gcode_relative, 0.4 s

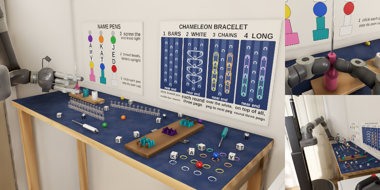R 646 267 76, 82 -55 -17, -56 -83 -1, 5, tips 0 -16 158, 30 100 174, 0 12 160, -30 100 174. Base. Camera -156 -706 336, 78 57 -26, 59 -81 0

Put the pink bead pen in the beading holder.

G91 G1 X0.6 Y0.2 Z-3.2 A0.3 B0.2 C-0.1 S0.0
M100 (thumb) 0.0 3.4 -2.0
M100 (index) 0.0 2.2 -1.6
M100 (middle) 0.0 -6.7 -4.2
M100 (ring) 0.0 2.2 -1.6
